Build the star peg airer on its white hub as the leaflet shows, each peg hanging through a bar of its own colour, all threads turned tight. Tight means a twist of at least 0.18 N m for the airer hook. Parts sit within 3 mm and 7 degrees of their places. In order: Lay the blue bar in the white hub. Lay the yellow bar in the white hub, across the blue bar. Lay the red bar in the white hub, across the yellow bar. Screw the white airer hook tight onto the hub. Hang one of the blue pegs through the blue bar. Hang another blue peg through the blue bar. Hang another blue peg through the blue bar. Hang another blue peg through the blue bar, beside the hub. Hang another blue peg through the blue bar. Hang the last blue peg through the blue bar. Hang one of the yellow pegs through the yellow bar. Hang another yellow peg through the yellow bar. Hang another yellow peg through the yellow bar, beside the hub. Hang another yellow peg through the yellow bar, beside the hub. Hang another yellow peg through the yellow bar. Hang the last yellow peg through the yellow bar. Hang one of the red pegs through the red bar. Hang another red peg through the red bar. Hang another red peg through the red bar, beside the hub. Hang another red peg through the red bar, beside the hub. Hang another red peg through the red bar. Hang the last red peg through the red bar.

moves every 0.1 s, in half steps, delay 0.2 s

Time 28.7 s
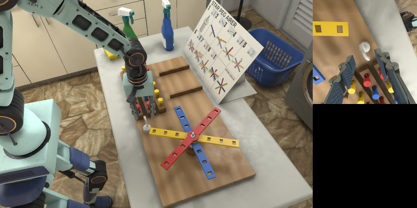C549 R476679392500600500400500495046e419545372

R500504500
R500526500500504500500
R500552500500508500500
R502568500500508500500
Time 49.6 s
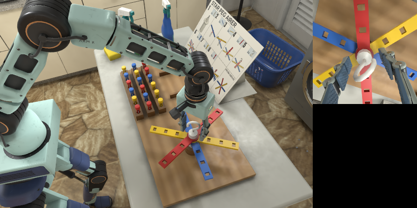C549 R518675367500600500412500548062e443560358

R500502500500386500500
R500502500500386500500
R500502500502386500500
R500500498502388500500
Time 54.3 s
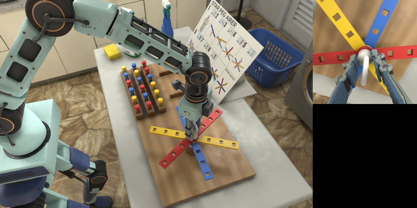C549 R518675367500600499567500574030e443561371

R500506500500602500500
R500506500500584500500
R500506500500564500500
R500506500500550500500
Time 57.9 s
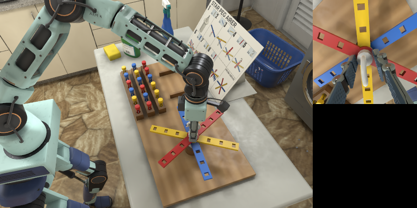C549 R518674367500600500488500401036e443568393

R498400500500494500500
R485418518500478500500
R463456552500456500500
R445494577500438500500
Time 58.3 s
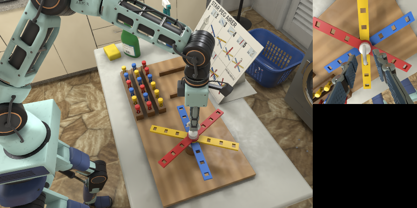C549 R518657367501600500492500400037e438563391

R440520584498428500500
R438530584498424500500
R437532582500422502500
R436532584502418502500
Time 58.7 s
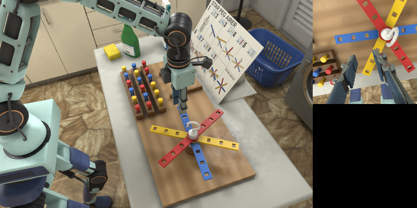C549 R506657384501600500540499408037e426555392

R438532584500418500500
R437534582500420500500
R439536582500422502500
R439542580500422502500
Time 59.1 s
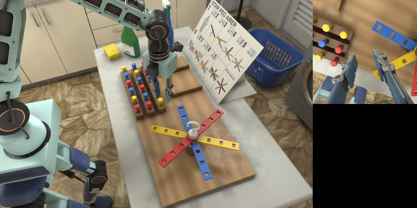C549 R491665405501600500589499455037e416550393

R441546579502426502500
R448554570502432500500
R460564555502440500500
R473564534500458502500
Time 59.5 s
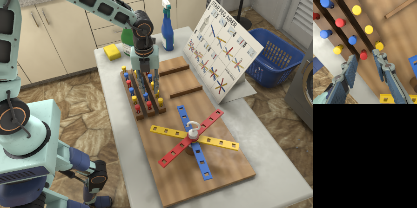C549 R480674420500600500600500505037e414550396

R488556514500482502500
R498538502502496500500
R500518498
hold
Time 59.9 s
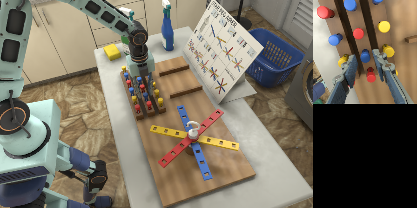C549 R475687427500600499595501530037e417555401

hold
hold
R500500500500502500463
hold
R500500500500500500500
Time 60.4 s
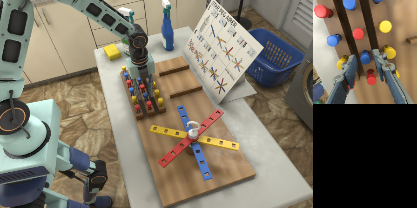C549 R475688426500600500595500530037e418555402

hold
hold
hold
hold
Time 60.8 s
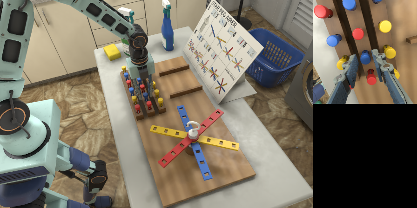C549 R475688426500600500596500529028e418555402

hold
R500482500
R500450500
R505426491
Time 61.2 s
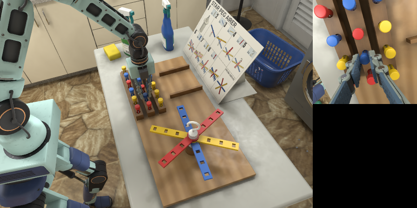C549 R475688426500600500596500529019e418555401

R513414476
R522422454
R530442433
R538462417500502500500
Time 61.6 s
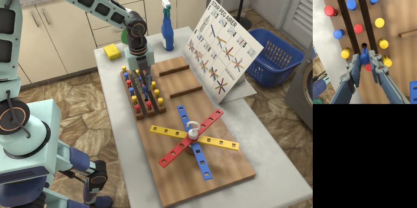C549 R477671423501600501596499529019e412548393

R544474413
R543480409498502500500
R545486406498502500500
R545490406500502500500
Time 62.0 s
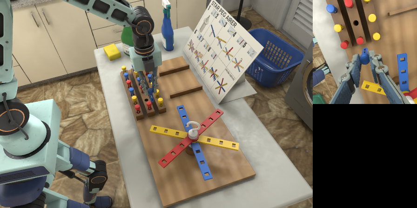C549 R484664407500600501596499528019e413546386

R543492409500502500500
R543492411
R547494408498502500500
R549492410
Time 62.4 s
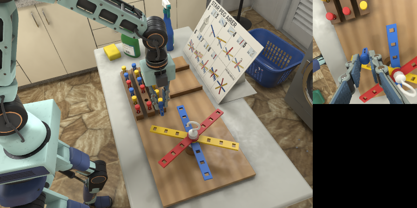C549 R494660384500600501596500527019e419547379

R549492410500502498500
R552492411500504498500
R554492411
R556494415
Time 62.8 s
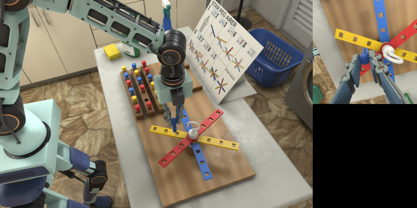C549 R504659366500600500597500526019e426549376

R559494419500502498500
R561502420
R561516422
R549530438500502498500
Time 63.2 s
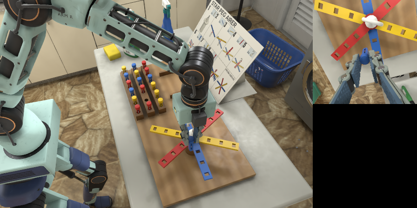C549 R517657345500600500597500524019e440558368

R531542463
R514538484
hold
hold
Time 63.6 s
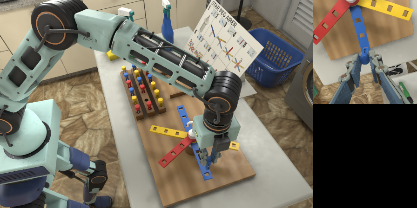C549 R526664333500600500597500523019e449566363

hold
hold
R496504499
R492504497
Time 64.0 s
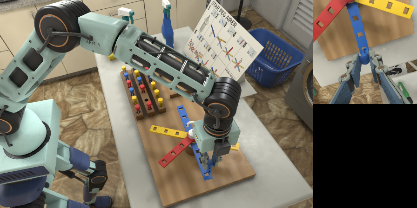C549 R526665333500600500597500523019e449566363

R494504499500502500500
R498506500
R500514500
R500522500
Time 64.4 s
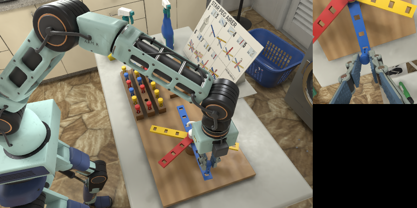C549 R525666333501600500597499522019e448566363

R500532500
R502542500
R502546500
R502540500
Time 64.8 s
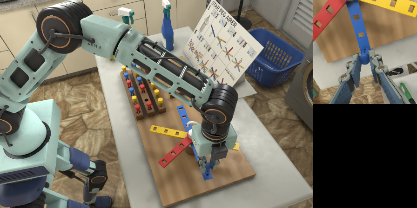C549 R525671333500600500598500522019e450567363

R500532500
R500522500
R500510500
hold
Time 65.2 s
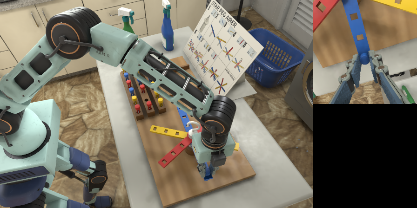C549 R526680333500600500598500522019e453571362

hold
R500500500500500500517
hold
hold
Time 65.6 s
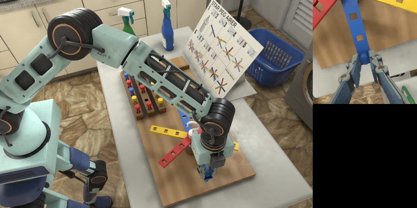C549 R526681333500600500598500522019e453571362

hold
R500494500
R498464502
R491434507
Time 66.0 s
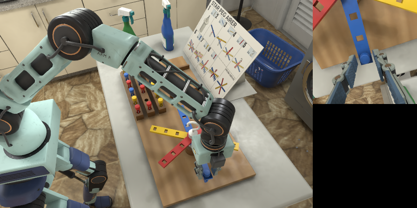C549 R526681333500600500598500522036e453571362

R470426527500498500500e457452525
R445440549
R431466567
R424488574500498502500
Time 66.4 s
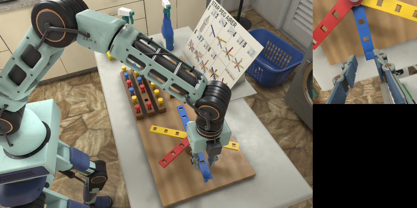C549 R521668337501600500597499523036e447565365

R427502578
R430504585498498502500
R434504589
R437506592500498502500
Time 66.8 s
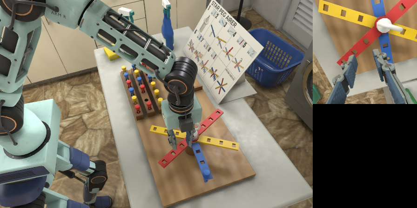C549 R503666356501600500597499524036e429551374

R441506592
R445504591500498502500
R445504593
R445504595502498502500
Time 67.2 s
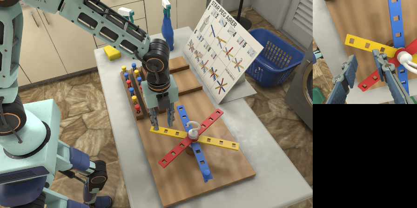C549 R492667374501600500597499525036e421547378

R447504593
R449506592500498500500
R449506594
R450506596500498502500
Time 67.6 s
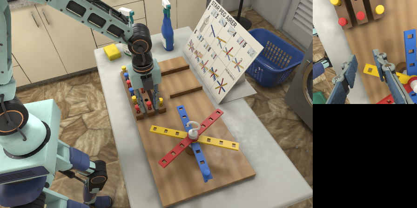C549 R479668397501600500596499527036e411544383

R449510594
R451516594502498502500
R451524592502498500500
R452536588500498500500
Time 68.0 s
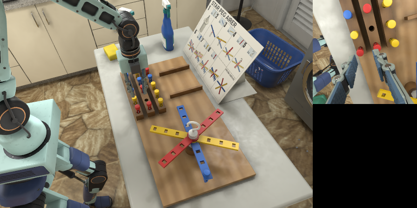C549 R469670416500600499596500528036e407544388

R464552568
R476564546502498500500
R489560524
R497550507
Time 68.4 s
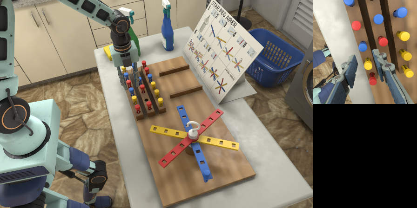C549 R460681435500600499596500529036e407550400

R500526498
R500508498
hold
hold
